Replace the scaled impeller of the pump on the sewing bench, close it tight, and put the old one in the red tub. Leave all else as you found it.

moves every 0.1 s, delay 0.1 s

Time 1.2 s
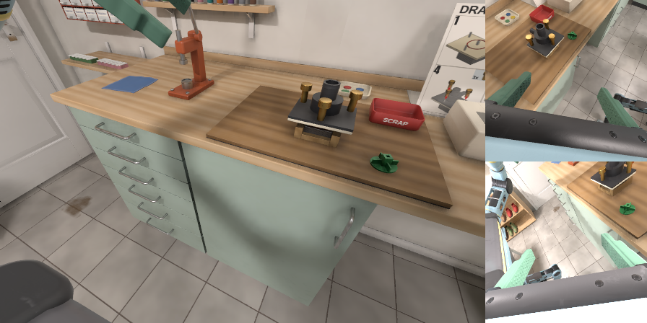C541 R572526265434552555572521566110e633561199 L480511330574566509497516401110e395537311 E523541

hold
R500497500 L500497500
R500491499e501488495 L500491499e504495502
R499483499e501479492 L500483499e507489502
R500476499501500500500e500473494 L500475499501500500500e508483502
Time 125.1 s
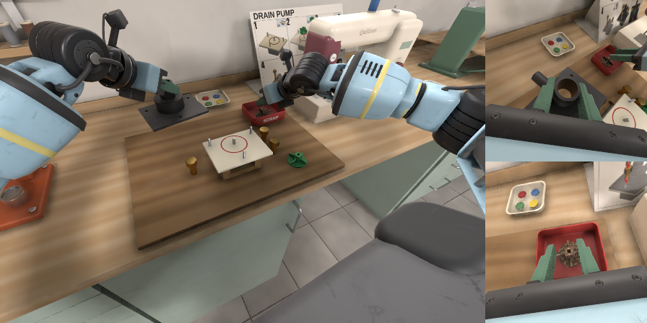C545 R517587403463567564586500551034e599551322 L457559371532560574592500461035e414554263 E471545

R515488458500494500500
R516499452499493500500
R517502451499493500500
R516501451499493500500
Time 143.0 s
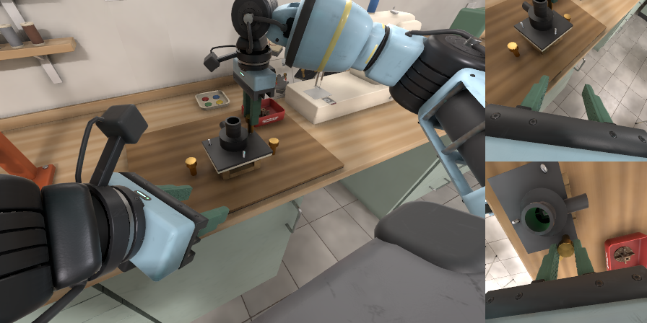C544 R505576361500600501460499591025e575535330 L487564293540568562584500445056e398565251 E471545

hold
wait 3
R499500501499500500514
R499500501499500500508
hold
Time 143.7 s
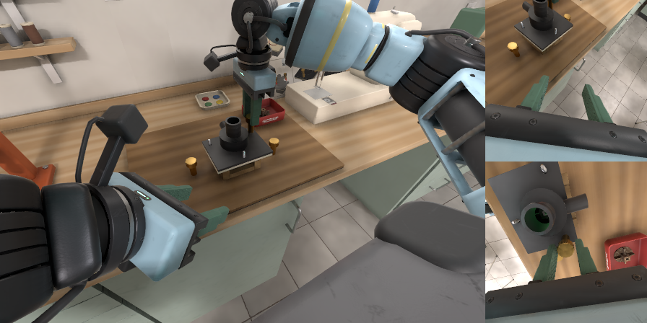C545 R504576361500600500460500591033e575535330 L487564293540568562584500445056e398565250 E471545

hold
R500500499500493500500
R500500500500473500500
R500500500501455500500
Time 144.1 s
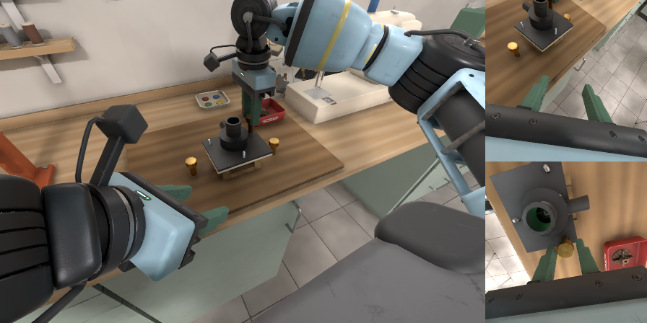C545 R504576360500600500451500587033e574535330 L487564293540568562584500445056e398565250 E471545

R500500500501448500500
R500499500500447500500
R500499500500447500500
R500500500501447500500e500498500
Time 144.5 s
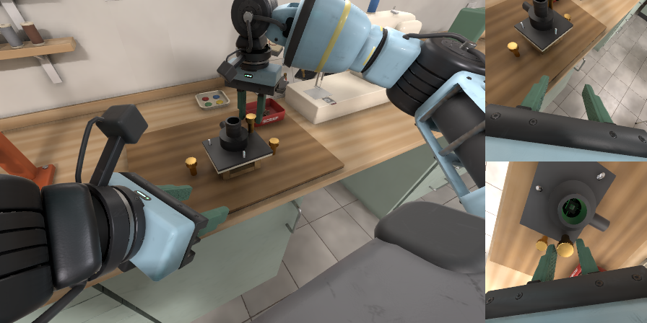C545 R504576361500600500404500529033e574536330 L487564293540568562584500445056e398565250 E471545

R500500500501447500500
R500499500501447499500
R500500500500447499500
R500500500500453500500
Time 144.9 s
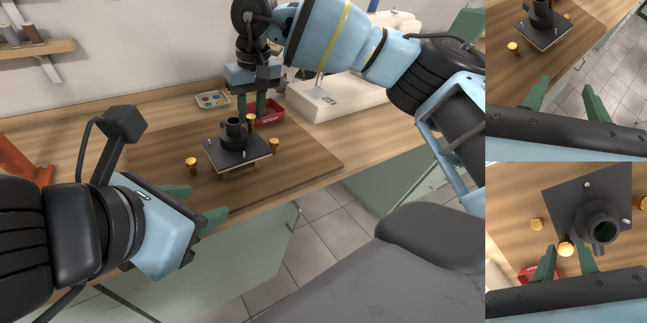C545 R504575360500600501412500452033e574536330 L487564293540568562584500445056e398565250 E471545

R500500500500473500500
R500500500500498500488
R500500500500526500500
R500500500500547500500e502496499
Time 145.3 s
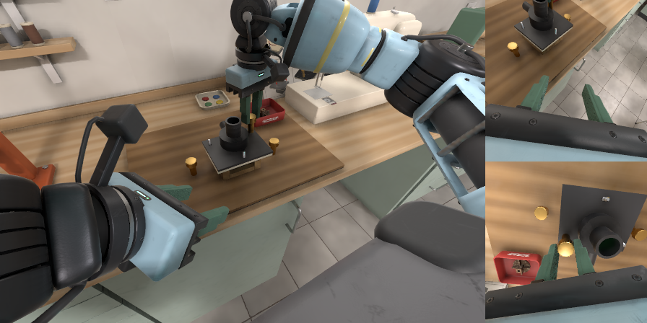C545 R504575360500600500427500432025e574537330 L487564293540568562584500445056e398565250 E471545

R500500500500555500500
R500500500499556500495
R499500500499556500500
R499500500500556500500
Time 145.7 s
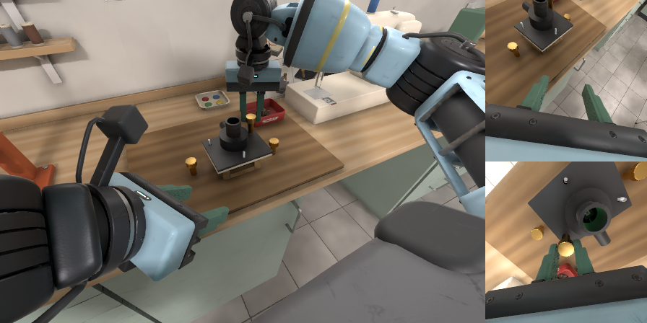C545 R504576361500600500400500506025e574536330 L487564293540568562584500445056e398565250 E471545

R499501500500556500500
R499501500500556501500e500496500
R499501500500556501500
R498501500500556501500
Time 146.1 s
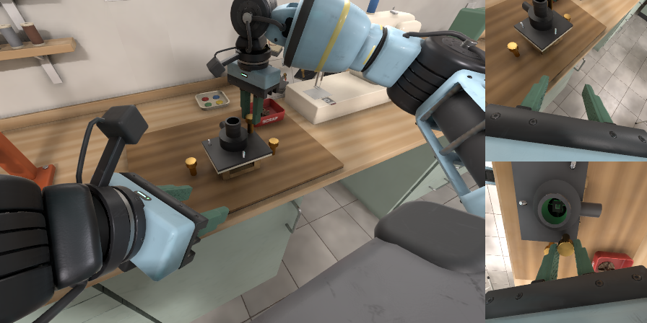C544 R505576361500600500446500584025e574535330 L487564293540568562584500445056e398565250 E471545

R498501500500556501500
R498501500500556501500
R498501501500556501500
R498501501500556501500e500497500
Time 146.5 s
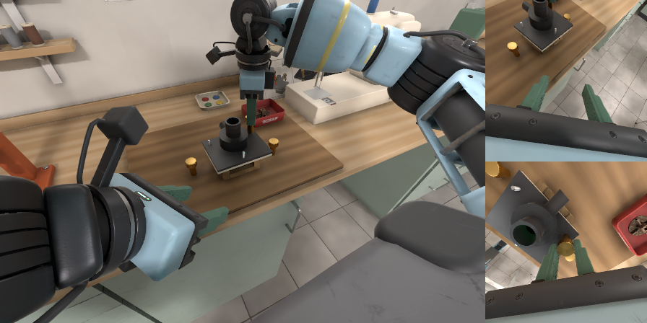C544 R505576360500600500516500599025e574535330 L487565293540568562584500445056e398565250 E471545

R498501501500556501500
R498501501500556501500
R498501501500556501500
R498501502500556501500e499496500
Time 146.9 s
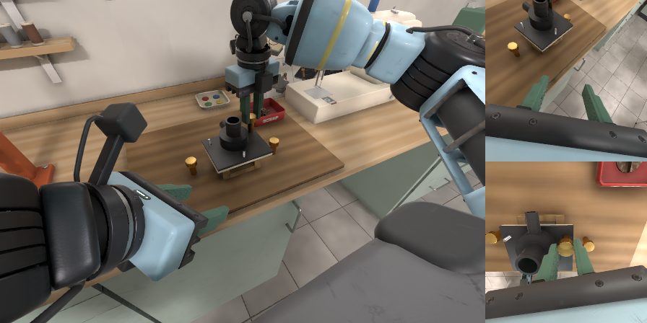C544 R505575360501600500589499546025e574533330 L487564293540568562584500445056e398565251 E471545

R498501502500556501500
R499501502500556501500
R499501502500556501500
R499501502500556501500
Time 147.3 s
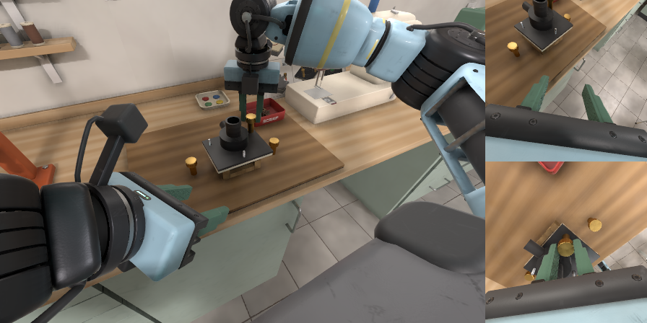C544 R505575360501600500594499465025e574532330 L487564293540568562584500445056e398565251 E471545

R499501502500556501500
R499501502500556501500e502495500
R500501502500556501500
R500501501500549500500
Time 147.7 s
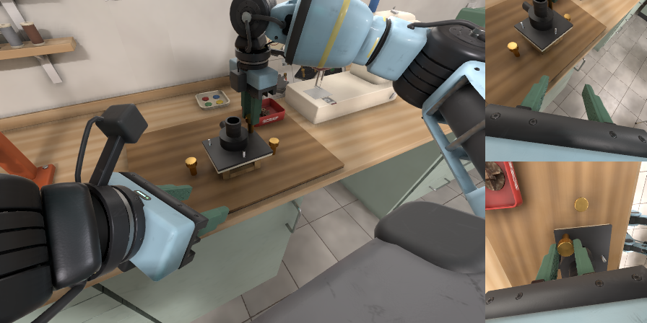C544 R504576360500600500547500412025e574532330 L487564293540568562584500445056e398565251 E471545

R500501501500528500500
R500501501500509500500
hold
hold
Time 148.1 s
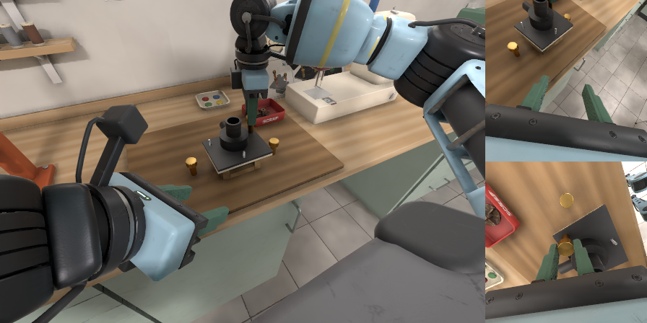C544 R504576360500600500513500401025e575531330 L487564293540568562584500445056e398565251 E471545

R500501501500477500514
R500501501501454500508
R500501501501444500500
R500500500500444500500
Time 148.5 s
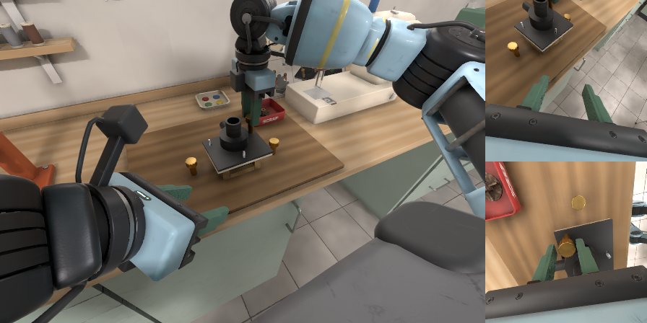C545 R504576361500600500553500415033e575532330 L487564293540568562584500445056e398565250 E471545

R500499499500444500500e500499500
R500500500501444500500
R500500500501444500500
R500501500500444500500
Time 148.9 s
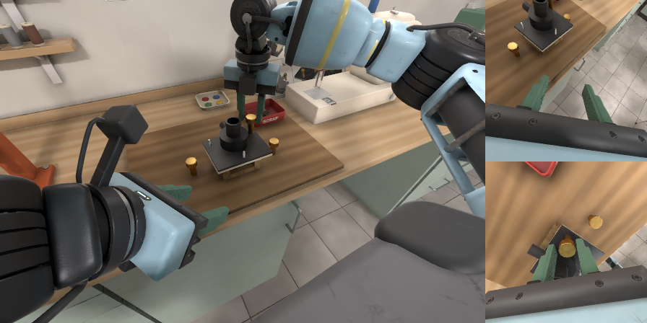C545 R504576361500600501599500483033e575533330 L487564293540568562584500445056e398565250 E471545

R500500500500444500500
R500499500500444500500
R500500500501444500500e500498500
R500500500501444500500
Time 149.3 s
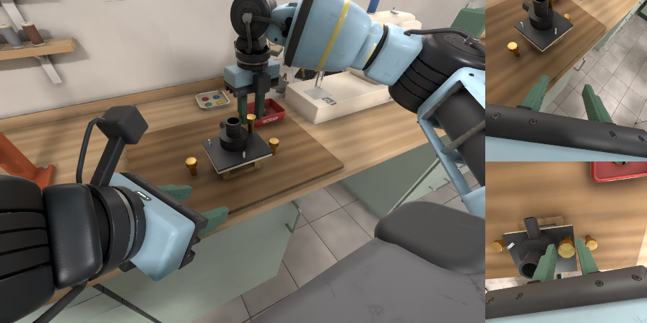C545 R504576361500600500579500562033e574534330 L487564293540568562584500445056e398565250 E471545

R500499500500444500500
R500500500500444500500
R500501500501445500500
R500500500501445500500
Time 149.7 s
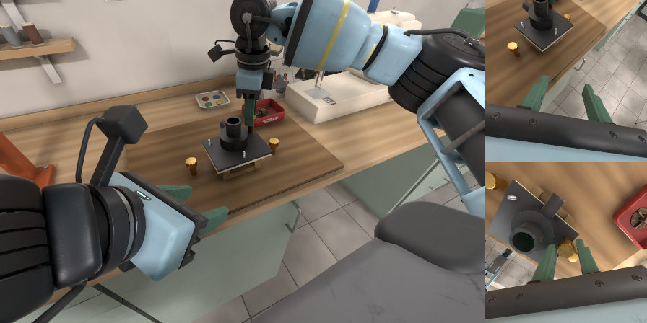C545 R504576360500600500507500600033e574534330 L487564293540568562584500445056e398565250 E471545

R500500500500444500500
R500500500500444500500e500499500
R500500500500444500500
R500499500500444500500
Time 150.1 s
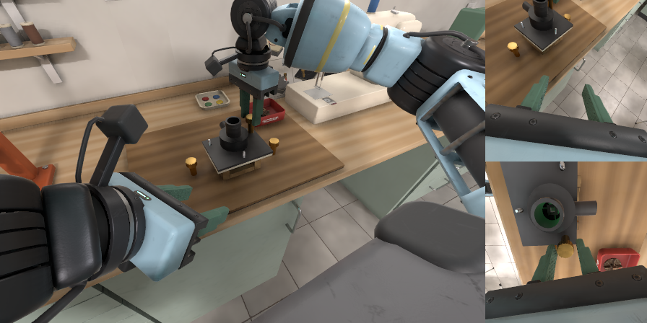C545 R504576360500600500431500573033e574535330 L487564293540568562584500445056e398565250 E471545

R500500500501444500500
R500500500501444500500
R500500500500444499500e501499499
R500500500500444499500
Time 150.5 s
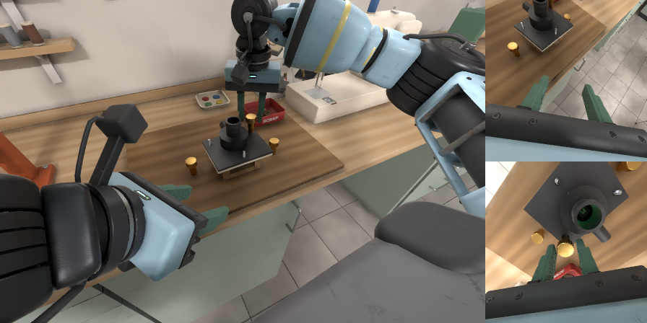C545 R504576360500600500400500498033e574536330 L487564293540568562584500445056e398565250 E471545

R500500500500444500500
R500501500500448500500
R500500501501468500500
R500500500500492500488
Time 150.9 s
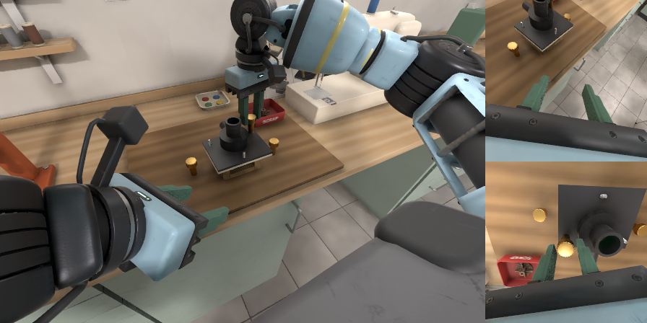C545 R504576361500600500432500427033e574537330 L487564293540568562584500445056e398565250 E471545

R500500500500521500500
R500500500500544500500
R500500500500554500500e502496499
R500500499499556500495
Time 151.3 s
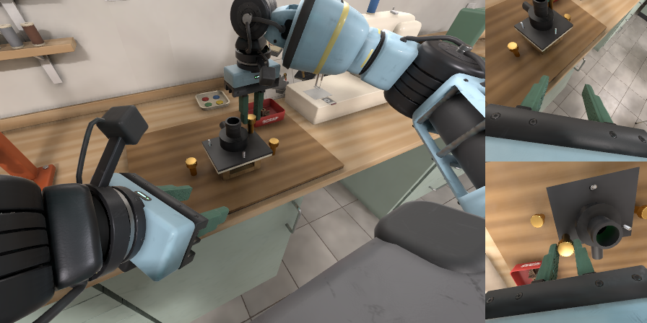C545 R504576361500600501404500471025e574536330 L487564293540568562584500445056e398565250 E471545

R500500499499556500500
R499500499499556501500
R499500499500556501500
R499500499500556500500
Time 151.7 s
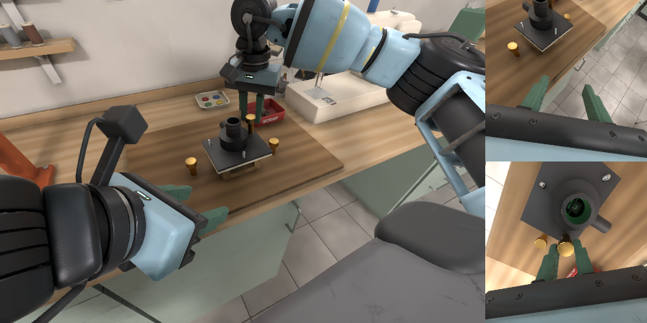C545 R505576361500600500409500542025e574536330 L487564293540568562584500445056e398565250 E471545

R498500499500556501500e500497500
R498500500500556501500
R498500500499556501500
R498500500500556501500
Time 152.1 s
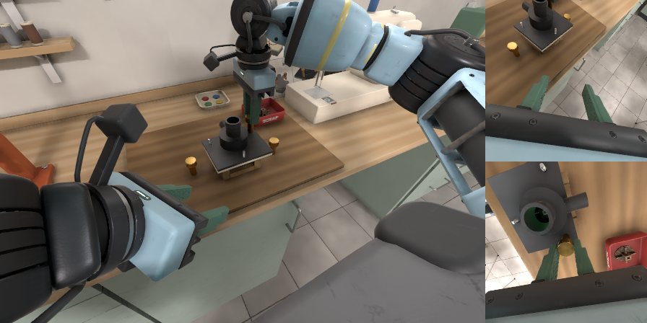C545 R505576360500600500480500598025e574535330 L487564293540568562584500445056e398565251 E471545

R498500500500556501500
R498500501500556501500e499496500
R498500501500556501500
R498500501500556501500
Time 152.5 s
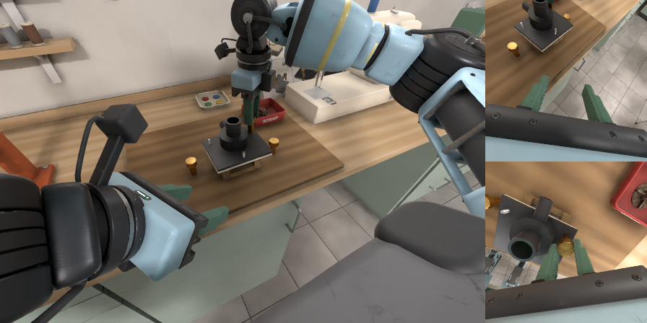C544 R505576360500600500559500580025e575534330 L487564293540568562584500445056e398565251 E471545

R498500501500556501500
R498500502500556501500
R498500502500556501500e501494499
R498500502500556501500
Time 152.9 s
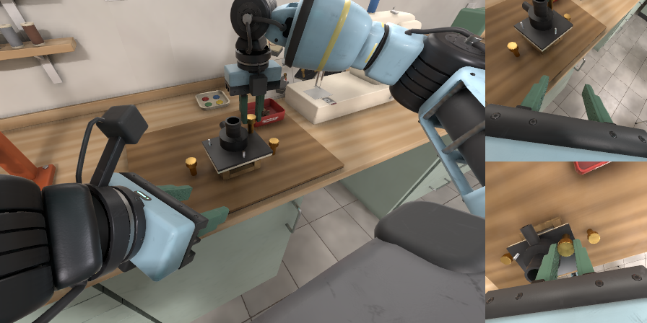C544 R504576360500600500599500510025e574533330 L487564293540568562584500445056e398565251 E471545

R499500502500556501500
R499500502500556501500
R499500502500556501500
R500500502500556500500
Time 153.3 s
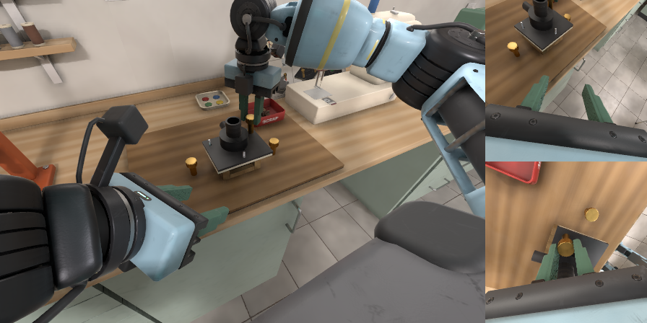C544 R504576360500600500574500433025e575532330 L487564293540568562584500445056e398565250 E471545

R500500502500556500500
R500500501500552500500
R500500501500533500500
hold
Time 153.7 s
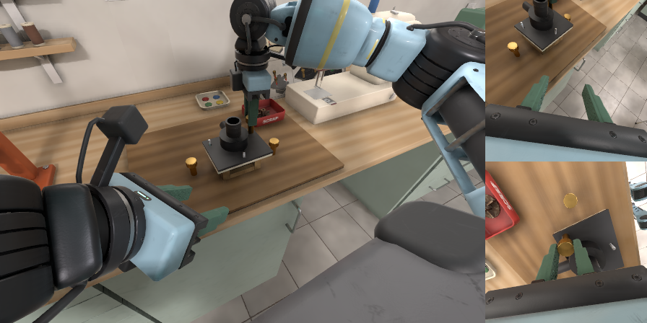C545 R504576360500600500517500402025e575532330 L487564293540568562584500445056e398565250 E471545

R500500501500502500500
hold
R500500501500496500515
R500500501500477500508e501498500
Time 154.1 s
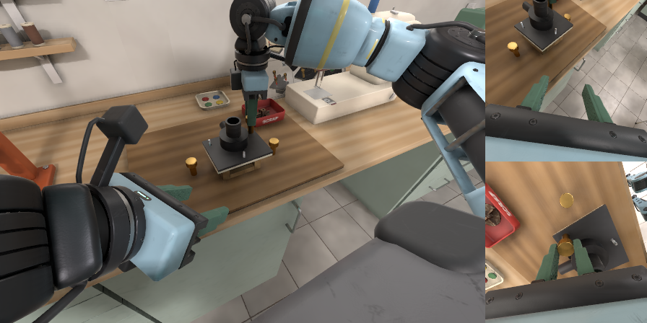C544 R504576361500600500515500401027e574532330 L487564293540568562584500445056e398565250 E471545

R500500500500456500500
R500500500500446500500
R500500500500444500500
R500500500500444500500
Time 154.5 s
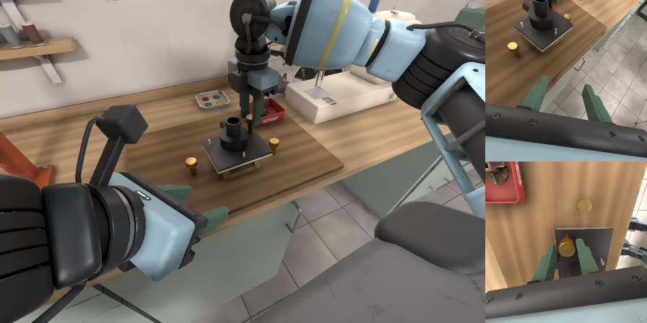C545 R504576361500600500570500428033e574532330 L487564293540568562584500445056e398565250 E471545

R500500500501444500500e501500500
R500500500501444500500
R500500499500444500500
R500500500500444500500
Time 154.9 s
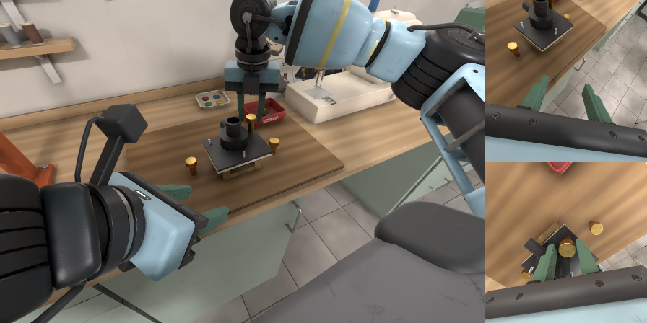C545 R504576360500600501600500504033e575533330 L487564293540568562584500445056e398565251 E471545

R500500500500444500500
R500500500500445500500e500500500
R500500500500444500500
R500500500501444500500
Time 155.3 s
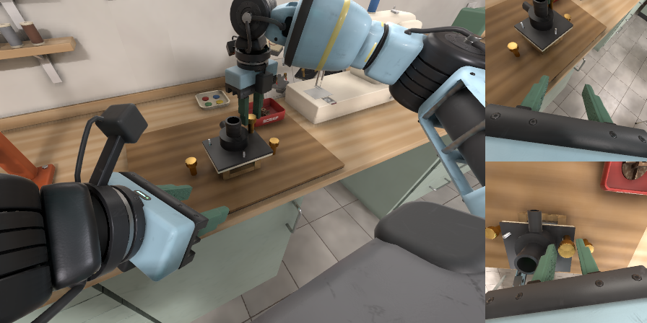C545 R504576360500600500556500583033e574534330 L487564293540568562584500445056e398565250 E471545

R500500500501444500500
R500500500500444500500
R500500500500444500500e500500500
R500500500500444500500
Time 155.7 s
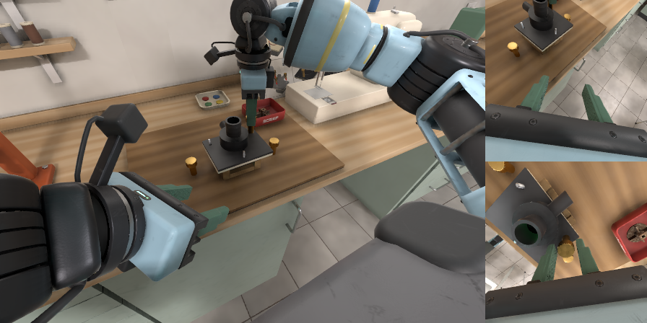C545 R504576360500600500486500599033e574535330 L487564293540568562584500445056e398565251 E471545

R500500500500444500500
R500501500500445500500
R500500500501445500500e500498500
R500500500501444500500
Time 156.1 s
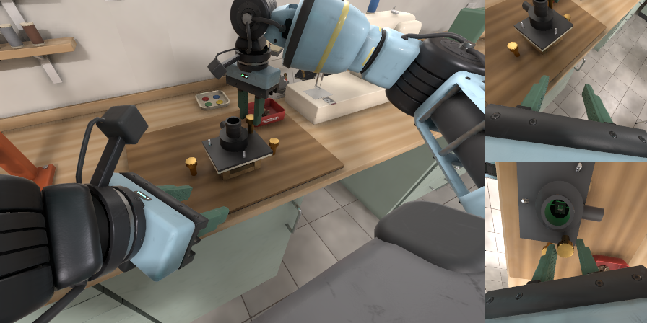C545 R504576360500600500412500548033e574536330 L487564293540568562584500445056e398565250 E471545

R500500500500444500500
R501500500500444500500
R500500500500444500500
R500500500501444500500
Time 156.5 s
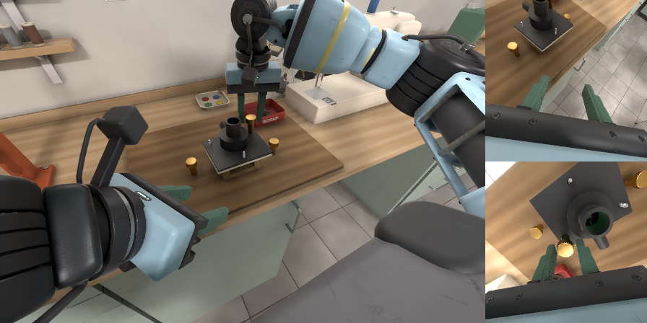C545 R504576360500600500403500477033e574536330 L487564293540568562584500445056e398565250 E471545

R500500500501448500500
R500500500500467499500
R500500500500492499488
R500500500500522500500e500497500
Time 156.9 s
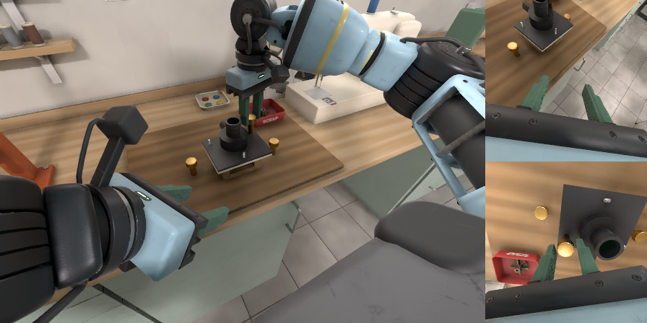C545 R504576360500600500433500426033e574537331 L487564293540568562584500445056e398565250 E471545

R500500500500544500500
R500500500499554500500
R499500499499556501500
R499500499500556501495e500496500
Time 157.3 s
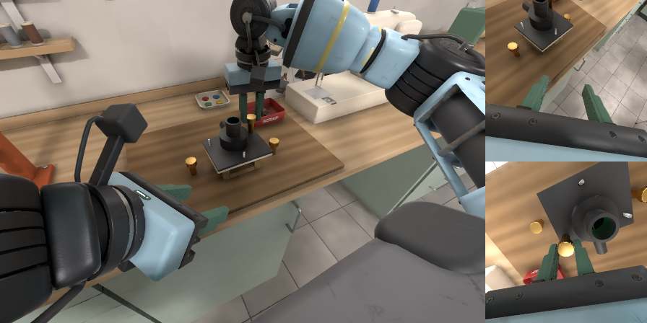C545 R504576360500600500402500481025e574536330 L487564293540568562584500445056e398565250 E471545

R499500499500556500500
R499500499500556501500
R499500499500556501500
R498500499499556501500
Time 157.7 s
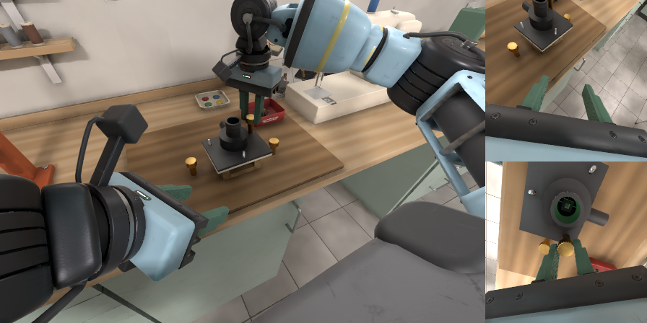C545 R505576360500600500420500560025e574535330 L487564293540568562584500445056e398565250 E471545

R498500500499556501500
R498500500500555501500e499496500
R498500500500555500500
R498500500500556500500
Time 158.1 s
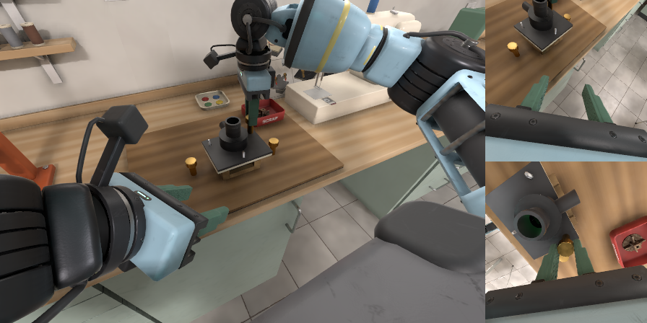C545 R505577361500600500490500600025e574536330 L487564293540568562584500445056e398565251 E471545

R498500500500556501500
R498500500500556501500
R498500501500556501500e499495500
R498500501500556501500
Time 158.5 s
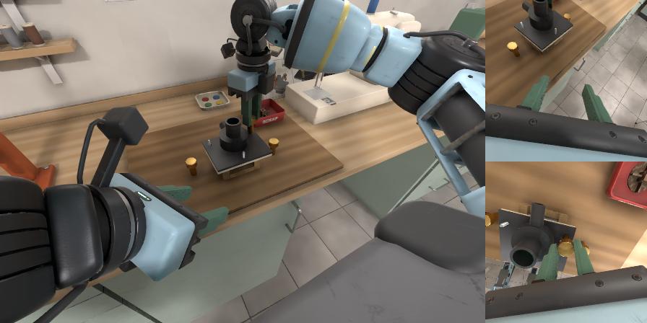C544 R505577360500600500567499574025e574535330 L487565293540568562584500445056e398565250 E471545

R498500501500556501500
R498500501500556501500
R498500501500556501500
R499500501500556501500
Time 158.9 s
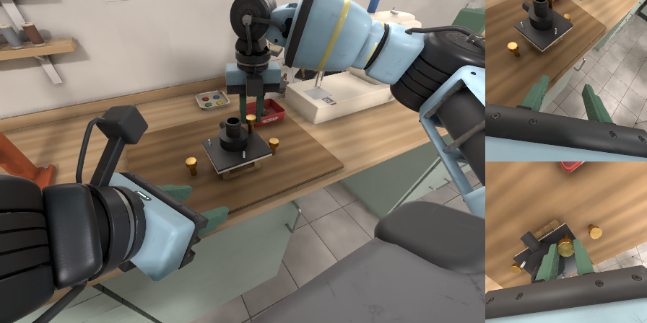C545 R504576360501600500600499500025e575534330 L487564293540568562584500445056e398565250 E471545

R499500501500556501500e502495499
R499500501500556501500
R499500501500556501500
R499500501500556501500
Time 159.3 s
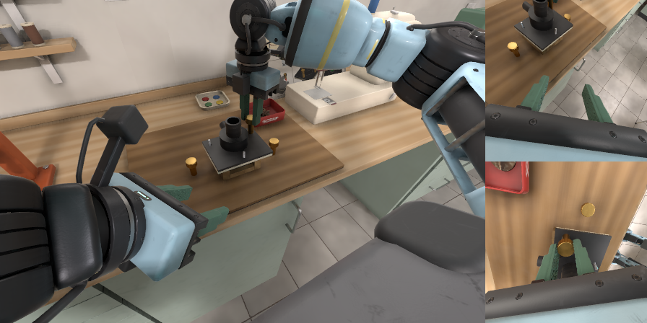C544 R504576360501600500567500426025e575532330 L487564293540568562584500445056e398565250 E471545

R499500501500552501500
R500500501500533501500
hold
R500500500500502500500
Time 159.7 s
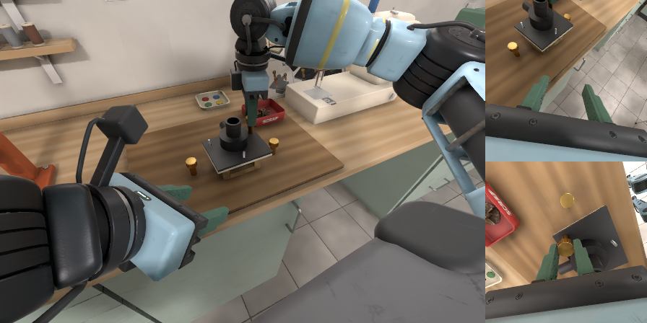C545 R504576360500600500513500401025e575532330 L487564293540568562584500445056e398565250 E471545

hold
hold
R500500500500477500514
R500500500500454500508
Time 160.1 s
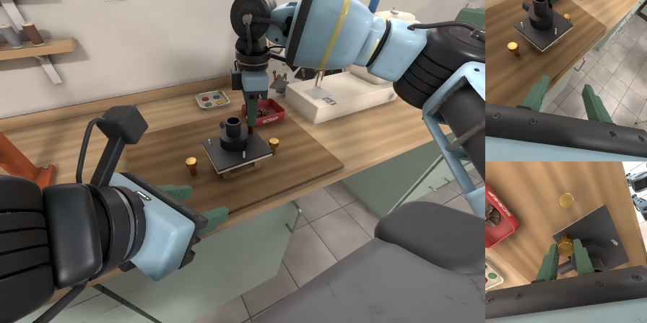C545 R504576360500600500517500401025e575532330 L487564293540568562584500445056e398565250 E471545

R500500500501445500500e501500500
R500500500501444500500
R500500500500444500500
R500500500500444500500
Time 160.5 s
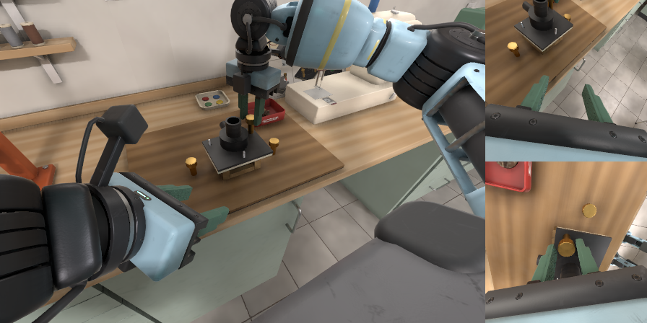C545 R504576360500600500588500453033e575533330 L487564293540568562584500445056e398565250 E471545

R500501500501444500500
R500500500501444500500e500499500
R500500500501444500500
R500500500500444500500
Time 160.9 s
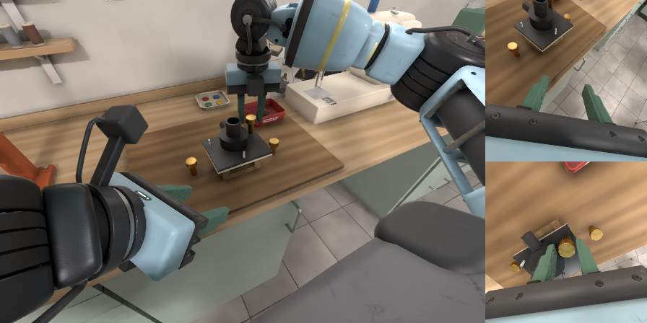C545 R504576360500600501594500534033e575534330 L487564293540568562584500445056e398565250 E471545

R500501500500444499500
R500500501501444500500
R500500500501444500500
R500500500500444500500
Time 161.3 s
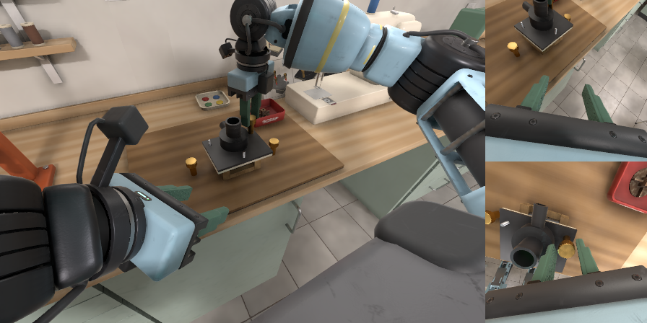C545 R504577361500600501547500588033e574535330 L487564293540568562584500445056e398565250 E471545

R500500500500444500500e500499500
R500500500500445500500
R500499500500444500500
R500500500500444500500
